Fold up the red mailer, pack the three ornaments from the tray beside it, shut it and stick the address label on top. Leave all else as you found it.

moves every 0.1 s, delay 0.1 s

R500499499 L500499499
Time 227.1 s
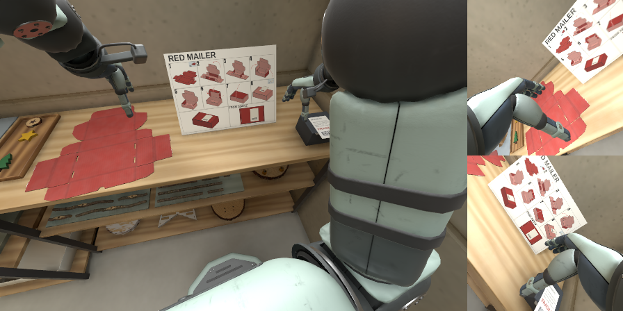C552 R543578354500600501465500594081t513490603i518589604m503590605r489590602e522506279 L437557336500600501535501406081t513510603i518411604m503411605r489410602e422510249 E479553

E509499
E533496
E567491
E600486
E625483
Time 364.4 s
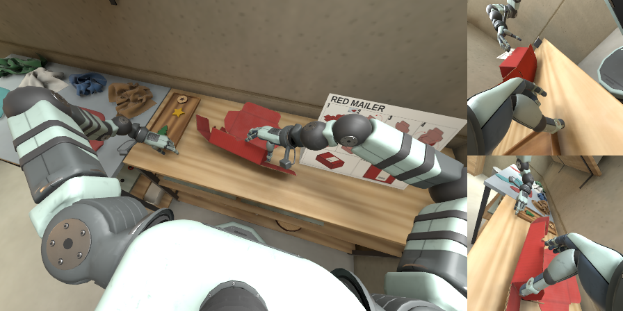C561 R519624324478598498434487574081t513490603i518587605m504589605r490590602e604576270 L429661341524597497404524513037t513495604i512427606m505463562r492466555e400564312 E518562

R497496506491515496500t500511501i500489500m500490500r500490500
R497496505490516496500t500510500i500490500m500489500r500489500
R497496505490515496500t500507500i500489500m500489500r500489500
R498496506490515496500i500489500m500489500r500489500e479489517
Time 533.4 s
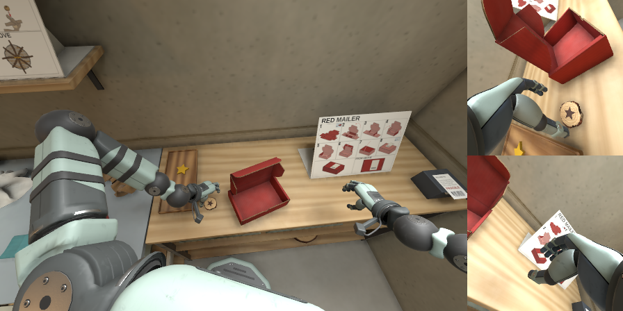C552 R593633306501597526505474596040t513513605i518566606m503566605r490566602e621576207 L472666323497600504434501425075t513506604i520419605m505417605r492466555e411564315 E514553

L497522502498487498500t500499500m500501500
L498522500499492499500
L499521500t500499500
L499515499
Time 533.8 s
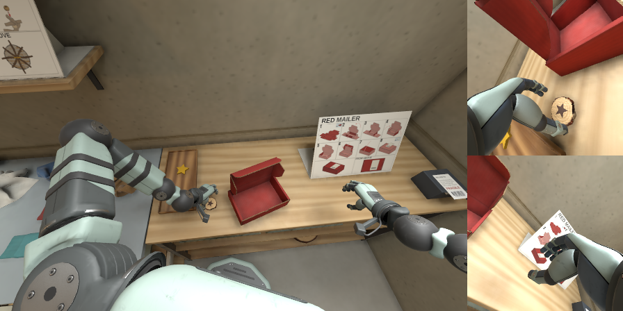C552 R593633306501597526505474596040t513513605i518566606m503566605r490566602e621577207 L471675324500600500450500414071t513503605i520419605m505419605r492466555e414572317 E514553

L499506499500500499500
hold
hold
L499503498
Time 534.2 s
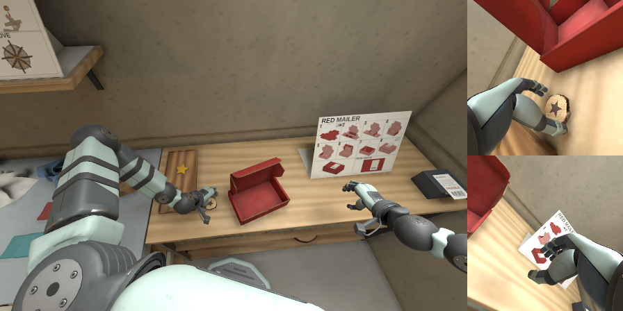C552 R593633306501597526505474596040t513513605i518566606m503566605r490566602e621577207 L471679324500600500450500413070t513502605i520419605m505419605r492466555e415576318 E514553

L500506498
L500508498
L500507499
L499504499
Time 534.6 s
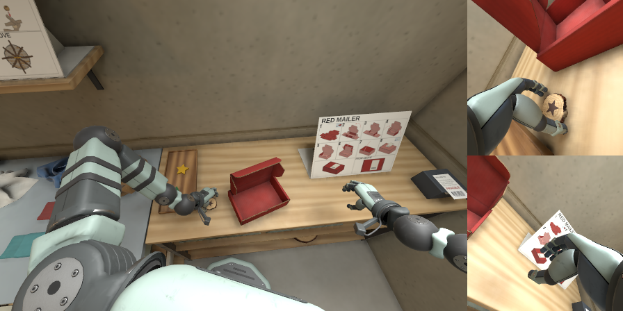C552 R593633306501597526505474596040t513513605i518566606m503566605r490566602e621577207 L471681323500600500450500413070t513502605i520419605m505419605r492466555e416577318 E514553

hold
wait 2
L499500499
L499502499m500500501
L499504499
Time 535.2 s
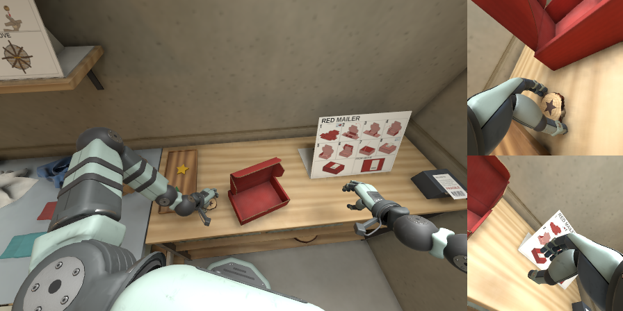C552 R593633306501597526505474596040t513513605i518566606m503566605r490566602e621577207 L471683323500600500450501413070t513502605i520419605m505419605r492466555e417578318 E514553

L499499499
hold
hold
hold
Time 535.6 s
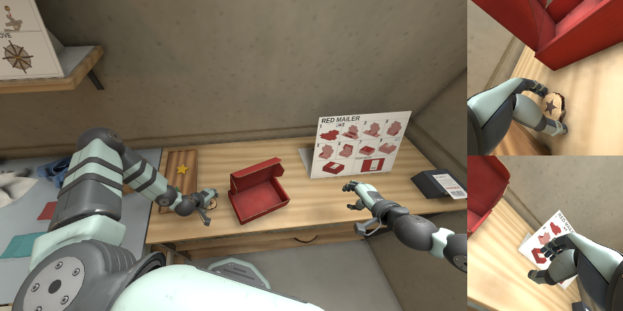C552 R593633306501597526505474596040t513513605i518566606m503566605r490566602e621576207 L471682324500600501450501413070t513502605i520419605m505419606r492466555e417578318 E514553

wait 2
Lt500499500i500502500m500501500
Lt500495500i500505500m500504500
Li500505500
Lt500496500i500505500m500504500
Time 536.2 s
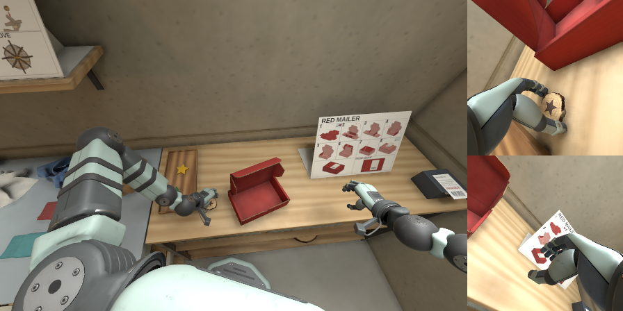C552 R593633306501597526505474596040t513513605i518566606m503566605r490566602e621576207 L471682324500600500450501413065t513499605i520423605m505420606r492466555e417578318 E514553

Lt500496500i500505500m500505500
Lt500496500i500505500
Lt500496500i500505500m500505500
Lt500496500i500505500m500505500
Lt500501500i500499500m500505500
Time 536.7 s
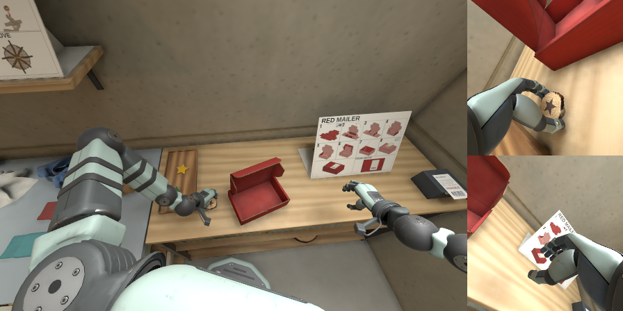C552 R593633306501597526505474596040t513513605i518566606m503566605r490566602e621577207 L471682323500600500450501413056t513495605i520428605m505425606r492466555e417578318 E514553

Li500499500m500505500
Lm500505500
Lt500498500i500501500m500501500
Lt500493500i500503500m500502499r500500499
Lt500488500i500505500m500503499r500500497
Lt500487500i500505500m500505499
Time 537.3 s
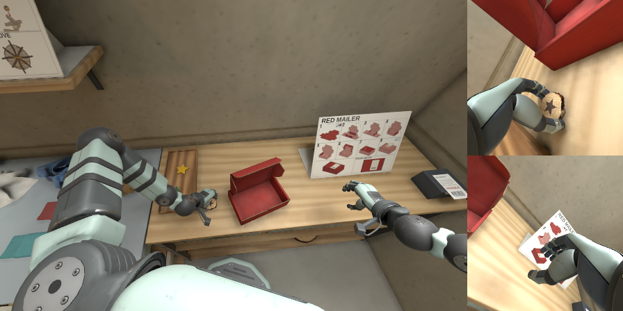C552 R593633306501597526505474596040t513513605i518566606m503566605r490566602e621577207 L471682323500600500450501413053t513495605i520429605m505429605r492466555e417578318 E514553

L499500499i499506499m500506499
Lm500507499r500500498
Li499506500r500500498
Lr500500498
hold
Lt501488499r500500498
hold
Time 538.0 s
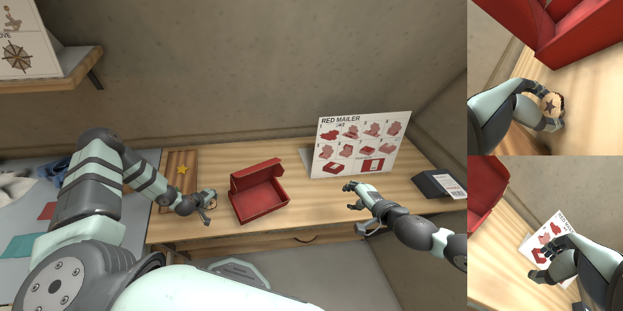C552 R593633306501597526505474596040t513513605i518566606m503566605r490566602e621577207 L471682323500600500450500413052t513494605i520430605m505430605r492466549e417578318 E514553

hold
L499495499r500499499
L500488498
L502481494
L504477488r500499499
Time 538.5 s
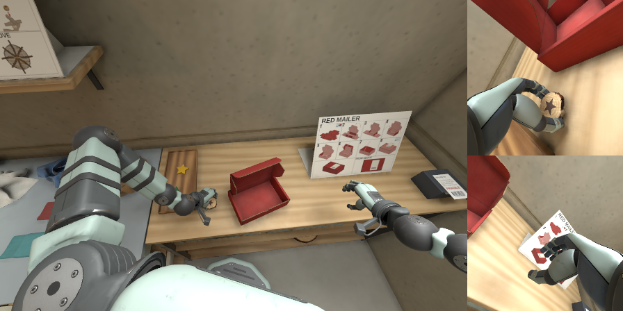C552 R593633306501597526505474596040t513513605i518566606m503566605r490566602e621577207 L471679323500600500450500413052t513494605i520430605m505430605r492465548e416577318 E514553

L507474484
L511473482
L517478482499499501500e519485507
L521483482499498501500
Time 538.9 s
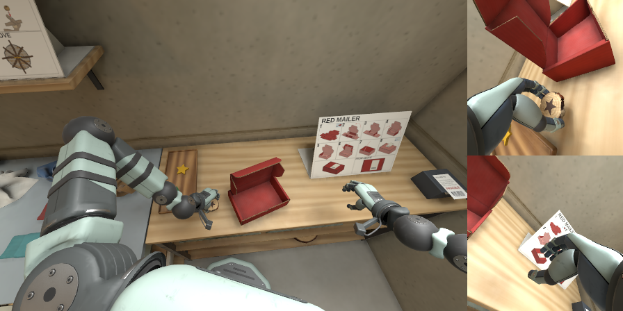C552 R593633306501597526505474596040t513513605i518566606m503566605r490566602e621577207 L475669316501600500450500413052t513494605i520430605m505430605r492465547e416570318 E514553

L522487483500497501500
L521490485
L520491488500498501500e571499509
L519492489500497501500e572505502
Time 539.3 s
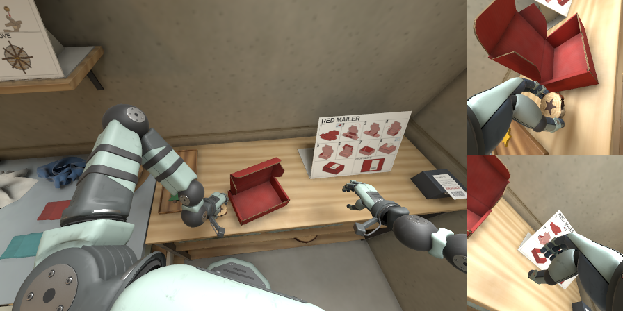C552 R593634306501597526505474597040t513513605i518566606m503566605r490566602e621576207 L485664310500600500452500412052t513494605i520430605m505430605r492465547e436566323 E514553

L526490489501496500500e580502492
L535490490501496500500e583488482
L540492495e561480480
L541495502500498501500e534485485
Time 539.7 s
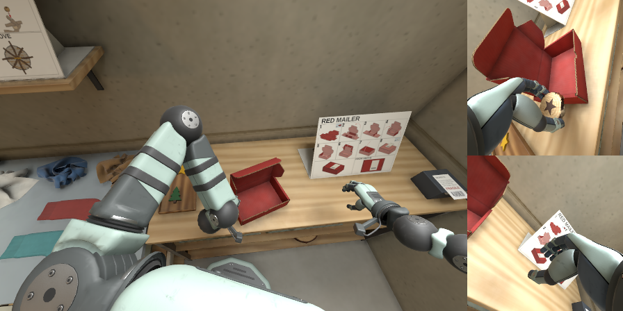C552 R593634306501597526505474596040t513513605i518566606m503566605r490566602e621576207 L498660306501600500456500410052t513494605i520430605m505430605r492465547e468565321 E514553

L539498510
L538501516
L538502519
L538502518t499488500r500499499
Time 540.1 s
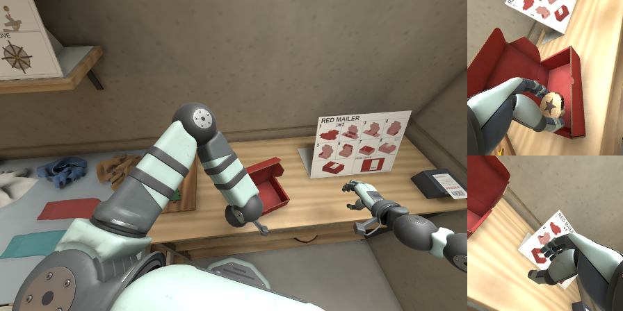C552 R593633306501597526505474596040t513513605i518566606m503566605r490566602e621576208 L515659311500600500457500410052t513494605i520430605m505430605r492465547e477561317 E514553

L539502518e505510499
L538502519e506513499
L534502518
L529501515
